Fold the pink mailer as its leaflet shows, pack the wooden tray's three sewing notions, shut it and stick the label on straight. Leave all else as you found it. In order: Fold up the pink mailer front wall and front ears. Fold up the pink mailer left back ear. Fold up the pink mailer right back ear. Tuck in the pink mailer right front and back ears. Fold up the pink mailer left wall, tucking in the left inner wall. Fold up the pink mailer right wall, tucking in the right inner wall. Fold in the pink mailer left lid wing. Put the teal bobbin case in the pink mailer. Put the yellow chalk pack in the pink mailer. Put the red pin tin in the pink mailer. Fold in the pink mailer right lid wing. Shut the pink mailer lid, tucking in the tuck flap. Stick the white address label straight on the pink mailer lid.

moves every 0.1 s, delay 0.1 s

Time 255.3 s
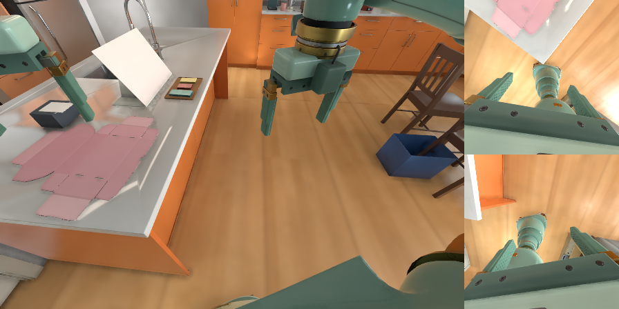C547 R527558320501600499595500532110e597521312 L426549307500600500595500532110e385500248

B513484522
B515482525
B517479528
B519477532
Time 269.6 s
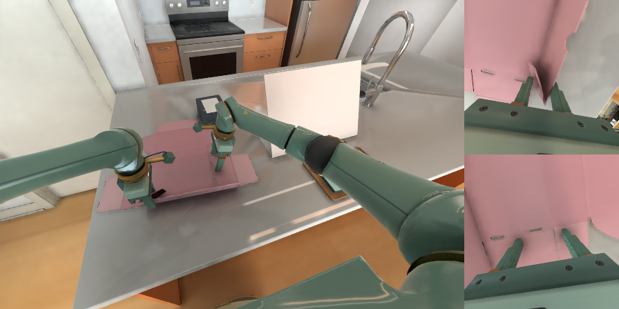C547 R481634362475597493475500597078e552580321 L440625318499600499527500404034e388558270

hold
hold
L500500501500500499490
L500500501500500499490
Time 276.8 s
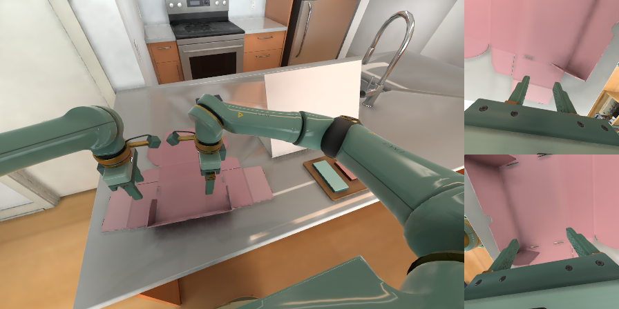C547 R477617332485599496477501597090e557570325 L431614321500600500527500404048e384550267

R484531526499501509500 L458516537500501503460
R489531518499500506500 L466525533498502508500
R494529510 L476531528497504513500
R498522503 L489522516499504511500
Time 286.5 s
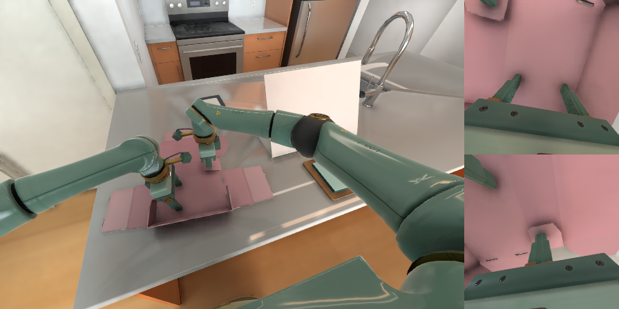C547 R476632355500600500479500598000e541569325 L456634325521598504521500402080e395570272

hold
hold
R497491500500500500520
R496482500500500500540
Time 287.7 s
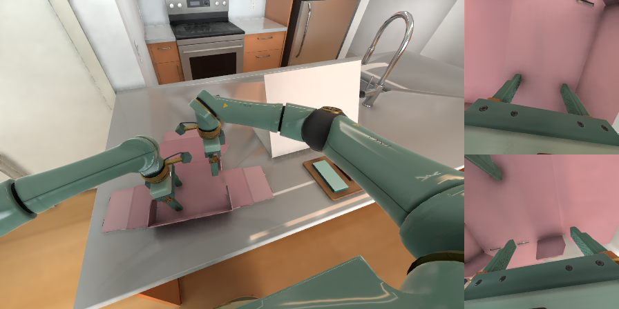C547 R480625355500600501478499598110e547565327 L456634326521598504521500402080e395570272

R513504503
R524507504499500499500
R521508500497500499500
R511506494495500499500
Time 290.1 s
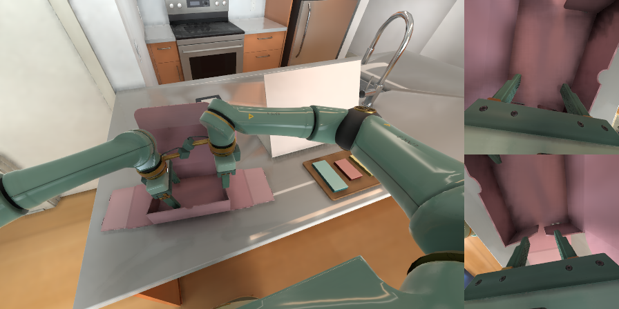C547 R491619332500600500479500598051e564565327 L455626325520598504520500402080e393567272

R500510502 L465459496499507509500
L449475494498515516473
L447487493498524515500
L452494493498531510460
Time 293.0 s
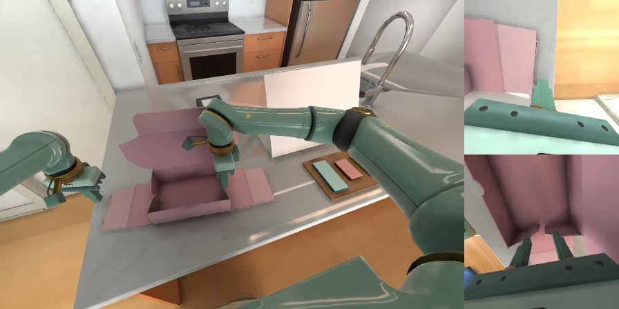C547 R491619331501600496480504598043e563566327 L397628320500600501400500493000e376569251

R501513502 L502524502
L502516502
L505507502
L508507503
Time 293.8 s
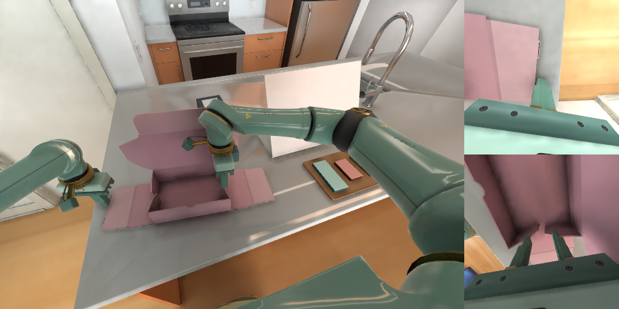C547 R490620332500600496480504598042e563566327 L399635321499600500400499494000e378572253

L506498503
L506496503502501499500
L505494503512500499500
L506493503522500499500
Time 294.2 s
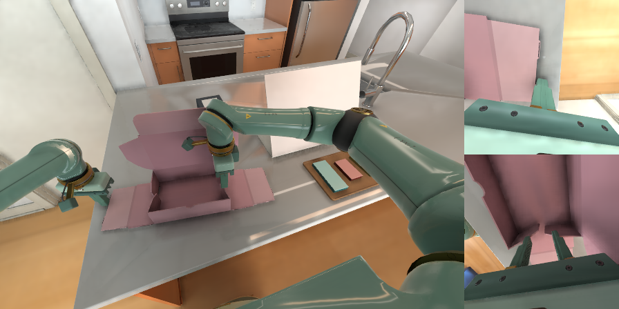C547 R490620332500600496480504598042e563566327 L399634321498600503400499494000e378572252

L505493502526500497500
L506493502526499494500
L506494502520495489500
L507495501513491483500
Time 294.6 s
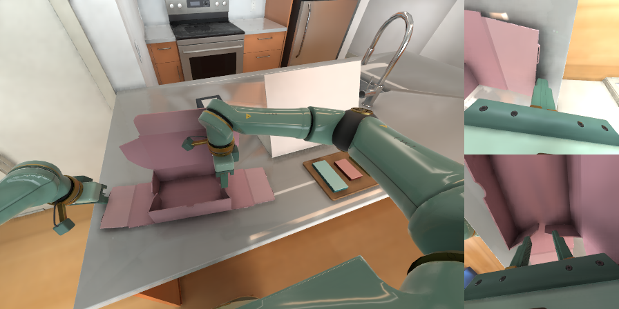C547 R490620332500600496480504598042e563566327 L400631321503593537401507492000e372574236

L508496501508489479500
L509496501506489476500
L514497502505493475500
L519496504504498476500
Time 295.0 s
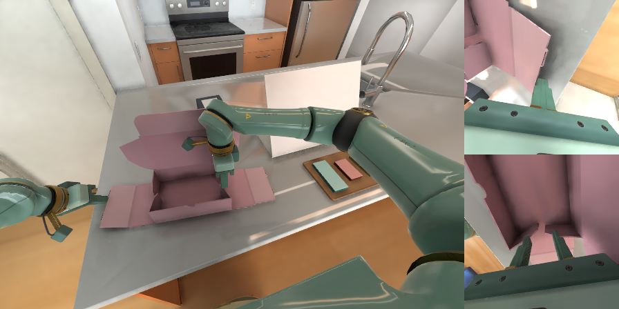C547 R490620332501600496480504598042e563566327 L402630321523584550409537480000e369574226

L524493506503502483500
L529491507502505491500
L529489508500504498500
L528488508499501502500
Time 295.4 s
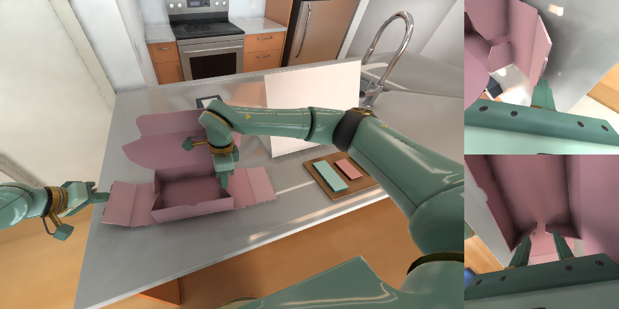C547 R490620332500600496480504598044e563566327 L410626323540576552418555483000e369575225

L527487507498500508500
L528484507498501512500
L526481507497500514500
L525480507497500515500
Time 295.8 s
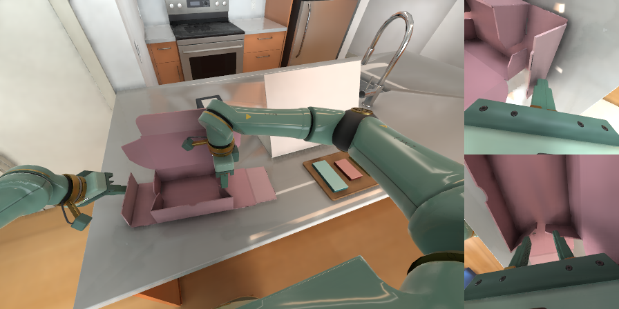C547 R490620332500600497480503598044e563566327 L421620324530582549411543483000e371575232

L526480508497500515500
L525483508498500512500
L517489506499499507500
L507496503
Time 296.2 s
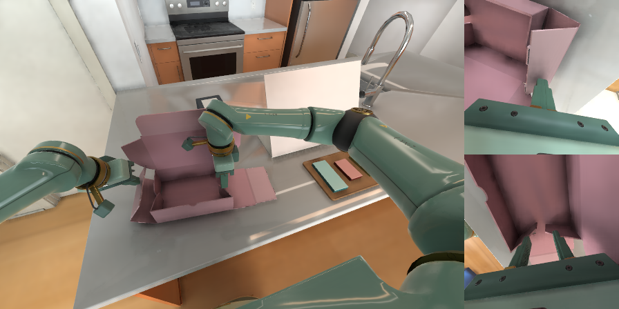C547 R490620332500600497480503598044e562566327 L430613327514588546405525482000e375573246

R502511500 L502499501
hold
L502502501500501498500
R502510500498500499500 L505508502502500490500
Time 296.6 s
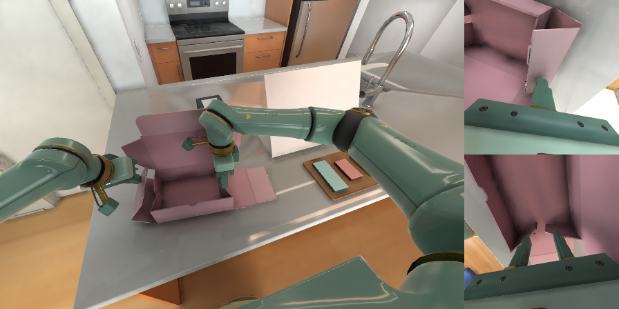C547 R490620332500600497480503598044e563566327 L431612327513588546405524481000e376573248

R502509500498500499509 L508515503503499483540
L510516503503500483540
R502508500 L512513503502500488540
L516509504501500496532
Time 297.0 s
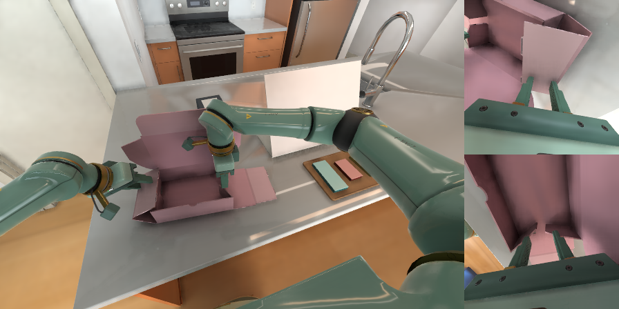C547 R491620332501600496480504598044e563566327 L434617328530581550412544482043e376577243

L521508505499500502510
L522507505496501511500
L521507504495501519484
R501509499498499500500 L518507503494500524500
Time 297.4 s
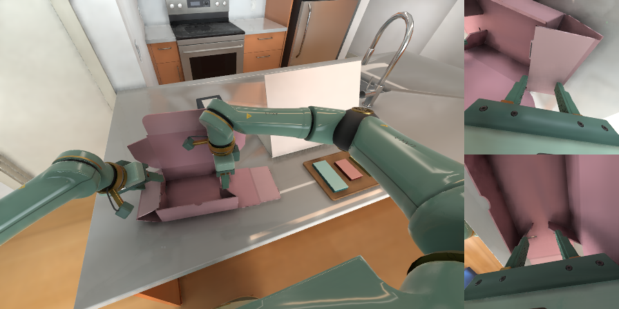C547 R491620332501600497481504598053e563566327 L439618329521585548408533481052e379579248

L514510503494500524500
L510511504496500518497
L507515503499501510494
L503520501503501504500
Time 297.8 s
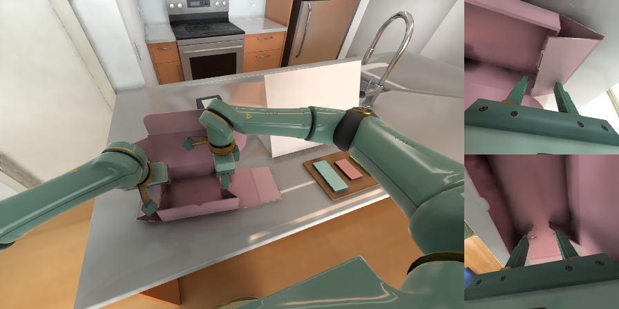C547 R491620332501600497480503598053e563566327 L442620329491590543402500479051e388576263

L499524501507501500487
L497524501510501498500
L496518501510501498467
L494511500506500499500
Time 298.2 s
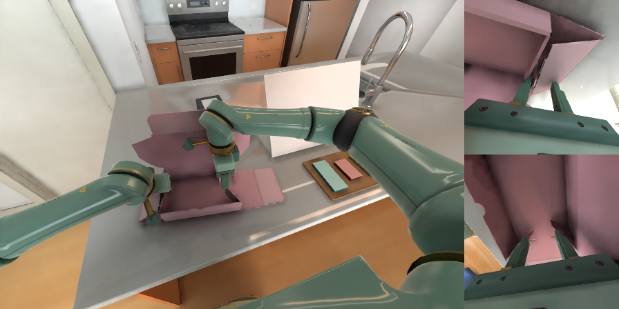C547 R491620332501600497480503598052e562566327 L441625329488584553402499480030e388580260

R501508499 L492507500
hold
hold
hold
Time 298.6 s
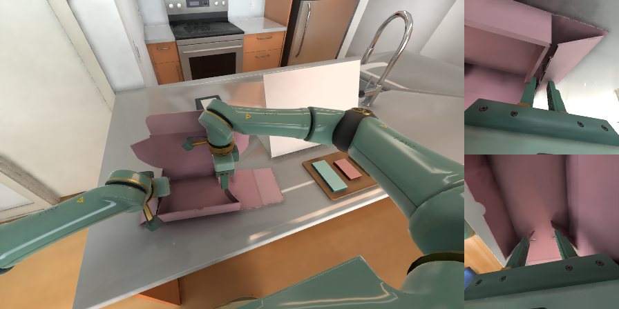C547 R490620332500600496480504598052e562566327 L441625329489582557402500481023e386581257

hold
hold
hold
hold
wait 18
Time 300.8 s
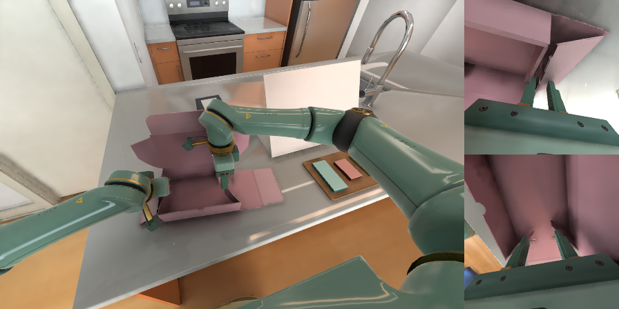C547 R490620332500600496480504598052e562566327 L441625329490581557402501482023e386581257

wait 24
L491507499
L491512499
L491517499
L491521499
L491526499
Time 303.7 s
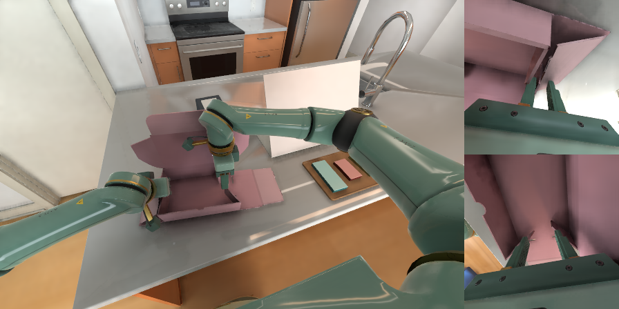C547 R490620332500600496480504598052e562566327 L441626329490581558402501482022e386582257

L490530499
R498501503500500500500 L498502503500500500510
hold
R498502502 L498498504500499499490
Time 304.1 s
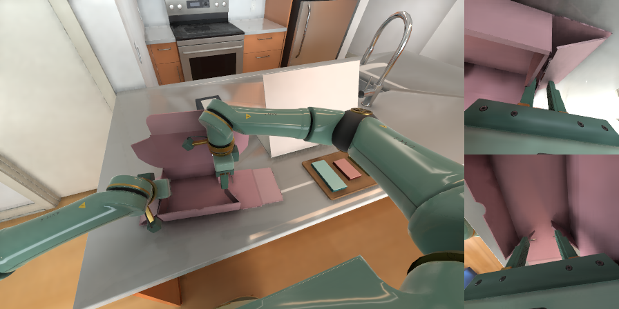C547 R490620332500600495480505598052e562566327 L441626329489579560402500482033e386583256

hold
hold
hold
hold
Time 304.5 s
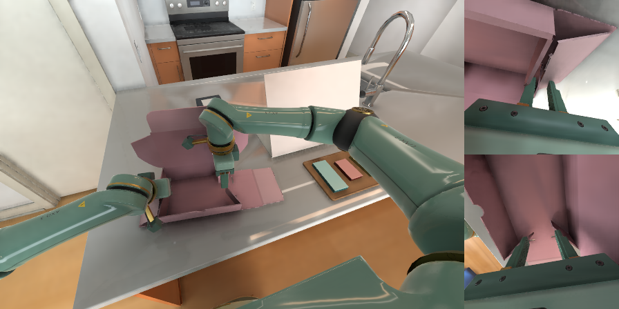C547 R490619332500600496480504598052e562566327 L441626329489579560402500482024e387582256

hold
L502498503
L506495506500500500488
L509494507
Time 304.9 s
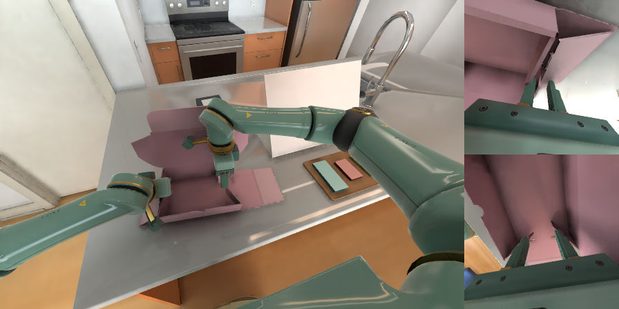C547 R490619332500600496480504598053e563566327 L442625330489580560402500482021e387582257

L507495506500499500486
L504497504
hold
L500498501
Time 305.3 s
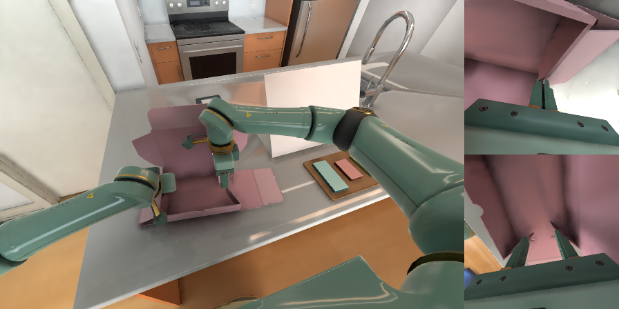C547 R490619332500600496480504598053e563565326 L445624332489580559402501481002e390582260

hold
hold
R500502498 L500499500501500500500
R500496498
R500489499
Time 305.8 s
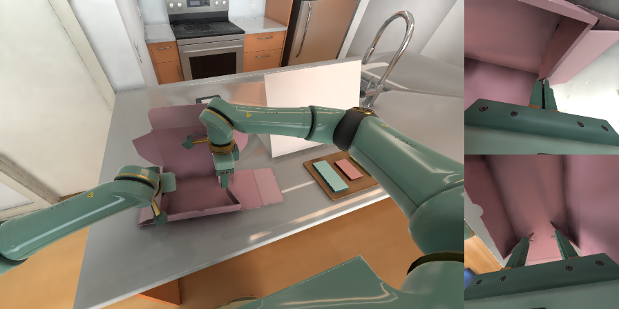C547 R490619332500600496480504598053e563565326 L445623332489580559402500482002e390582260

R500483500
R502483499499500500528
R510490496496500499500
R520497492493500498540
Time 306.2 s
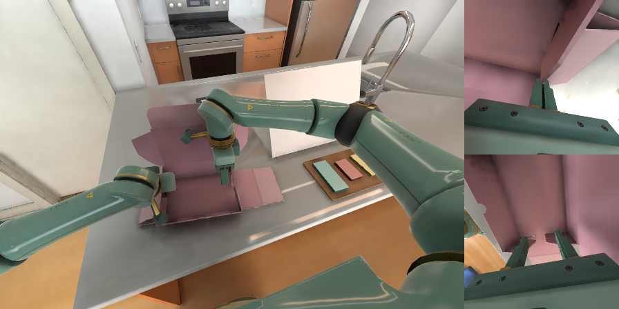C547 R491613332500600495480505598053e563562327 L445623332489580559402501481002e390582260

R526500490491501497528
R525501490491501498500
R515501494
R506500497498500499500
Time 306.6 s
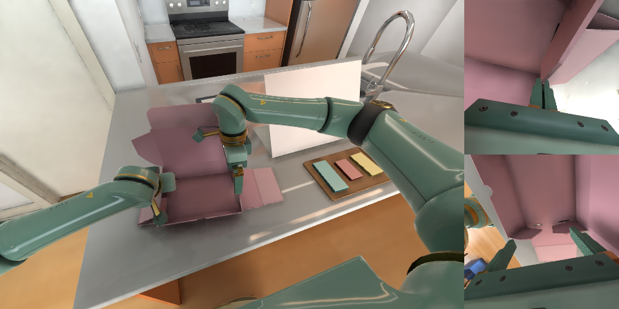C547 R500613328503599484481516597109e570562326 L445623332489580559402501481002e390582260

hold
hold
hold
R500500500
